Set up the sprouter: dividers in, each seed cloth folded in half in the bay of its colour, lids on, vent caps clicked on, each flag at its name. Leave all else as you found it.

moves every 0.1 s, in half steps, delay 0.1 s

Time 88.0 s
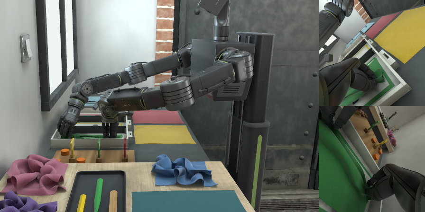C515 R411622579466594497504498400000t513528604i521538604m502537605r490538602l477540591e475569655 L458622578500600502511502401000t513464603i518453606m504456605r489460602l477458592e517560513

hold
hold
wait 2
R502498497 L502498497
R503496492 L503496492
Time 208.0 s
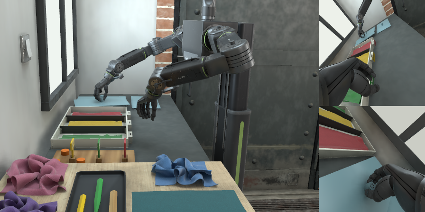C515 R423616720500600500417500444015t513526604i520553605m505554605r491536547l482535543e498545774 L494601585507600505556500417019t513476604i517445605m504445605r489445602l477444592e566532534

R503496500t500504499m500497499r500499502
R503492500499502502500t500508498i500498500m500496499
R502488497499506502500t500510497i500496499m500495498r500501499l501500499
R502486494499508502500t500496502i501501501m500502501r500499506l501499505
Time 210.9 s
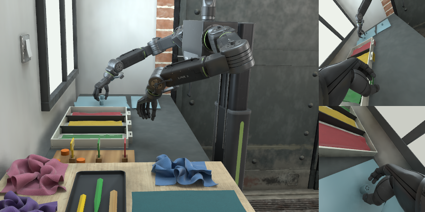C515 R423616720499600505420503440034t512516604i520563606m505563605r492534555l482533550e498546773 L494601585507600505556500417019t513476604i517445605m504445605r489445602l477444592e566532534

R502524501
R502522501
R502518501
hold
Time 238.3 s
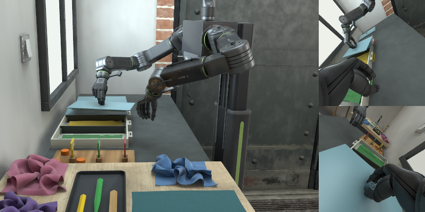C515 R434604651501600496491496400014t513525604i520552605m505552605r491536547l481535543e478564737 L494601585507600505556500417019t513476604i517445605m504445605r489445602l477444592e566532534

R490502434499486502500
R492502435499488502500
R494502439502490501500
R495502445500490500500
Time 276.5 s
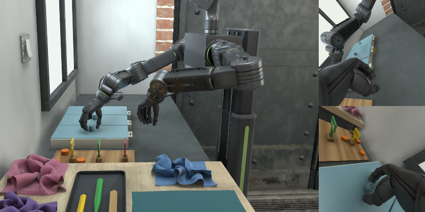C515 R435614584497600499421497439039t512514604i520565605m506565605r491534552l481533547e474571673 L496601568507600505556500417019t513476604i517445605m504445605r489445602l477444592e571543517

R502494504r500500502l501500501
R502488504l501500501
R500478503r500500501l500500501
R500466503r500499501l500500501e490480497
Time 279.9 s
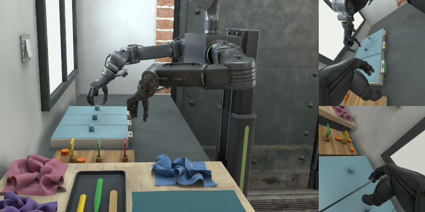C515 R438593610498600499418498442040t513513604i520565605m506566605r491534555l482533550e465551698 L484595564502600502567500426048t512490605i520430606m505430606r492467555l482468550e566543517

R511468613502506497500e514452598 L444482485497482505500t500499500i500501500m500502500r500499500l501500500
R512474614502506497500e522460601 L438488483498480503500t500504500i500501500m500501500r500500501l500500501
R511478616502506497500e530470602 L435494481498480503500
R510482617501508498500e538484603 L433500480499480502500t500503500
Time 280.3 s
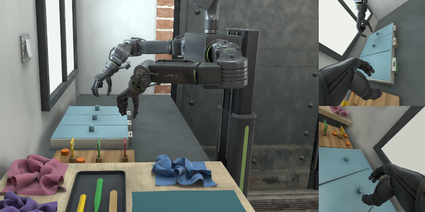C515 R440588628499600499416499445040t513513604i520565605m506566605r491534555l482533550e466543715 L474592561501600501575500434044t513488604i520431606m505432605r492466555l482467550e559543517

R508482616501508498500e545486603 L433500480499480502500
R510484617501508498500 L433500480499478502500
R510484615501508498500 L432498479499478502500
R510484615501508498500 L432498479499478502500
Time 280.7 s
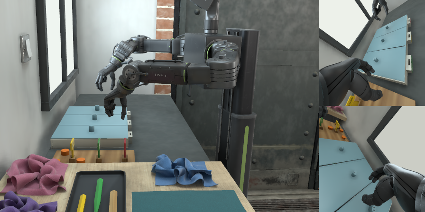C515 R441585648500600500414499449040t513513604i520565605m506566605r491534555l482533550e474540733 L462593558500600500583500444046t513490604i520431606m505432605r492466556l482467550e551544518

R510484615500508500500 L432500479499480502500
R508484616500508500500 L432500479499480502500
R510484617501508498500 L432500479499480502500
R510484617503508500500 L433500477499478502500
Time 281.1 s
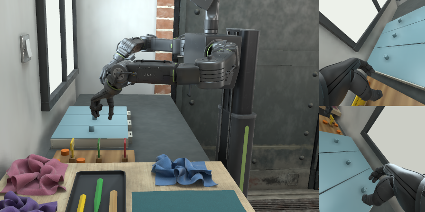C515 R442583667500600499412499453040t513513604i520565605m506566605r491534555l482533550e486540749 L450593554500600501589500454046t513490604i520431606m505432605r492466556l482467550e543545521

R510484615503508500500 L433500477499478502500
R510484615502508501500 L433502477499478502500
R511484613500506500500 L433502477499478502500
R510484615500508500500 L433502477499480502500
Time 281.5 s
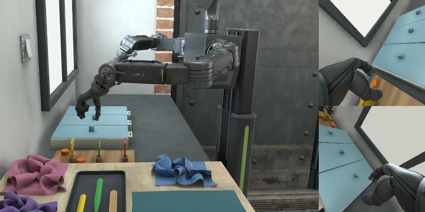C515 R444580686499600500410499457040t513513604i520565605m506566605r491534555l482533550e501539761 L438593550500600501594500465046t513490604i520431606m505432605r492466556l482467550e534545525

R511484613501508498500 L435500478499480502500e443498536
R510484607501508498500 L437500478499480502500e442496537
R510486597500506500500 L441500480499482502500
R508488582500506500500 L451500483499484502500
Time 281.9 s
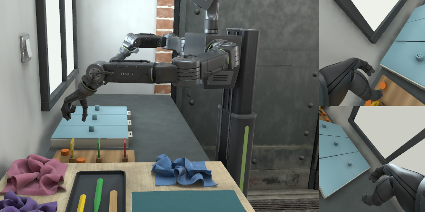C515 R445578705500600500408500461040t513513604i520565605m506566605r491534555l482533550e517537768 L427593546500600501597500476046t513490604i520431606m505432605r492466556l482467550e524545531

R507490566 L460500487499488502500
R506492551 L473500490499490502500
R506494536 L479500492
R504496522500502500500 L489500495499496502500
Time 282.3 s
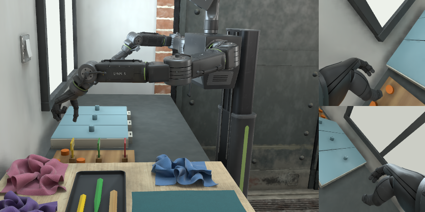C515 R446576716500600499407500463040t513513604i520565605m506566605r491534555l482533550e527537771 L420593544500600501599500483046t513490604i520431606m505432605r492466556l482467550e518546536

hold
L501500498500498500500
hold
hold
hold
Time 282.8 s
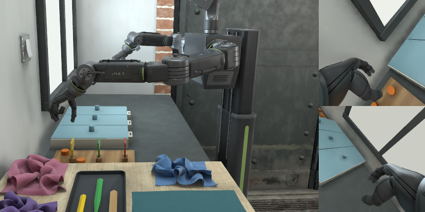C515 R446576718500600499407500464040t513513604i520565605m506566605r491534555l482533550e529537771 L419594544500600501599500485046t513490604i520431606m505432605r492466556l482467550e516546537

hold
hold
R502498497 L504498498
R503498495 L503498495
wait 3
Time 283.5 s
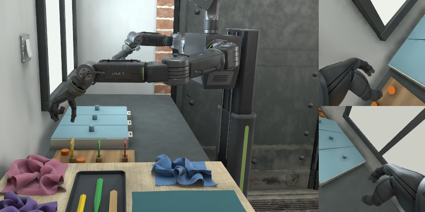C515 R446576718500600499407500464040t513513604i520565605m506566605r491534555l482533550e529537771 L419593543500600500599500485046t513490604i520431606m505432605r492466556l482467550e516546537

hold
R503502500e494512498 L504504501e497502500
R503516500e494526498 L503516500e496516502
R503534500e494542498 L503534500e496534502
R502552501e496552499 L503550500e498552503
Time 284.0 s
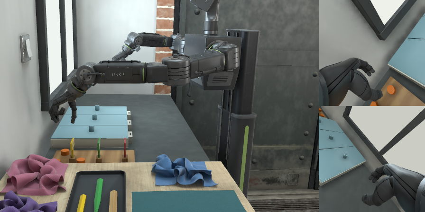C515 R446578718500600499407500464040t513513604i520565605m506566605r491534555l482533550e528538771 L419595543500600500599500485046t513490604i520431606m505432605r492466556l482467550e516546537

R500560500e496550499 L502562501e498558503
R501560498e496552499 L503562500e498558503
R503552500e496550499 L503552500e498554503
R504534498e496548499 L503534500e499542502
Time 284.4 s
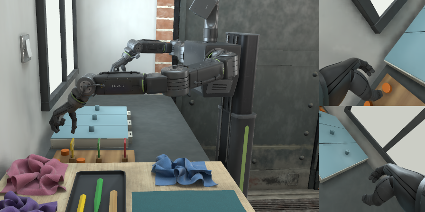C515 R446588718500600500407500464040t513513604i520565605m506566605r491534555l482533550e528547771 L419605543500600500599500485046t513490604i520431606m505432605r492466556l482467550e516555537

R503516500 Le499526502
hold
hold
hold
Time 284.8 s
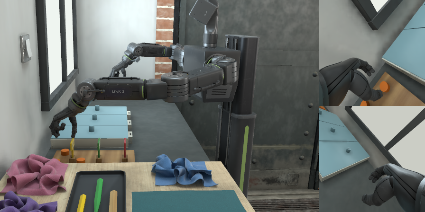C515 R446591718500600499407500464040t513513604i520565605m506566605r491534555l482533550e528553771 L419608543500600500599500485046t513490604i520431606m505432605r492466556l482467550e516560537

hold
L503506500
L503514500
L501528498
L501538498
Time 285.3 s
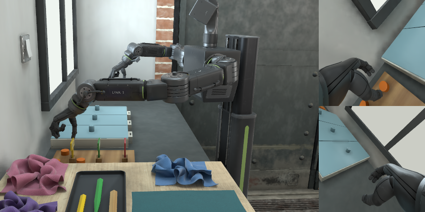C515 R446591718500600499407500464040t513513604i520565605m506566605r491534555l482533550e528553771 L419610543500600500599500485046t513490604i520431606m505432605r492466556l482467550e516561537

L501544498498500499500
L503546500
L501546498
L503544500
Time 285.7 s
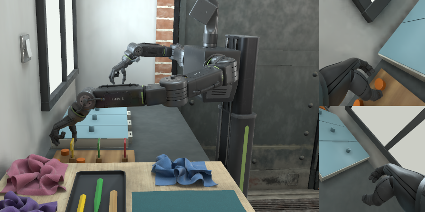C515 R446591718500600499407500464040t513513604i520565605m506566605r491534555l482533550e528553771 L419617543501600500599499485046t513490604i520431606m505432605r492466556l482467550e515564539

L503536500
L503526500
L503516500
hold
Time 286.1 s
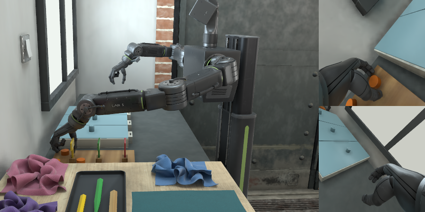C515 R446591718500600499407500464040t513513604i520565605m506566605r491534555l482533550e528553771 L419623543501600500599499485046t513490604i520431606m505432605r492466556l482467550e515567540

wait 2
Lt500497500i500503500m500503500
Lt500495500i500505500m500505500
L503496500t500495500m500505500
Lt500496500i500505500m500505500
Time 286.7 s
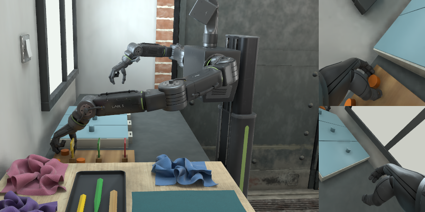C515 R446591718500600499407500464040t513513604i520565605m506566605r491534555l482533550e528553771 L419624543501600500599499485042t513488604i520433606m505434605r492466556l482467550e515568540

Lt500496500i500505500
Lt500491499i500506499m500505499r500500499l501500499
Lt500499500i500502500m500501500l501500500
Lt500494499i500504499m500504499l500500499
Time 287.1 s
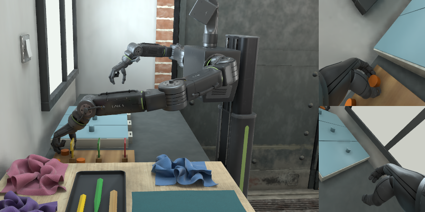C515 R446591718500600499407500464040t513513604i520565605m506566605r491534555l482533550e528553771 L419624543501600500599499485030t513482604i520440605m505440605r492466556l482467550e515568540

Lt500502500i500499500m500499500l500500501
Ll500500501
Ll501500500
hold
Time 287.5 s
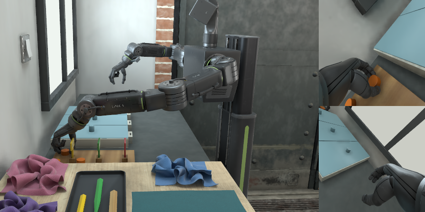C515 R446591718500600499407500464040t513513604i520565605m506566605r491534555l482533550e528553771 L419624543501600500599499485029t513481604i520440605m505440605r492466555l482467551e515568540

hold
Lr500500501
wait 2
Lt500496500i500504500m500504500
Lt501490498i500504499m500504499r500500499l500500499
Lt500499500i500501500m500501500r500500499l499500500
Lt500494499i500503500m500504499
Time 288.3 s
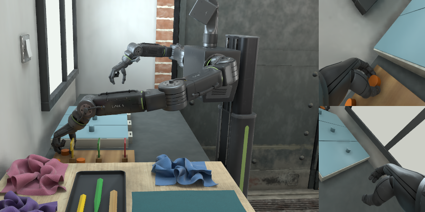C515 R446591718500600499407500464040t513513604i520565605m506566605r491534555l482533550e528553771 L419624543501600500599499485026t513480604i520442605m505441605r492466556l483467550e515568540

Lt502479493i499512497m499512496r500499498l500500499
Lt504465484i498519494m499518492r500500497l501500498
Lt504464483i497518493m499518492
Lt503467485m500517493r500500498l501500498
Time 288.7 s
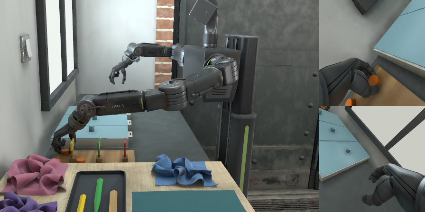C515 R446591718500600499407500464040t513513604i520565605m506566605r491534555l482533550e528553771 L419624543501600500599499485022t513477604i521444605m505443605r492466553l482467549e515568540

Lt503471488i497516495m500515494r500500498l501500498
Lt502476491i499513496m500512495r500500498
Lt501480494i499510498m500510497r500500498l500500498
Lt500485496i499508498m500508498r500500498l500500498
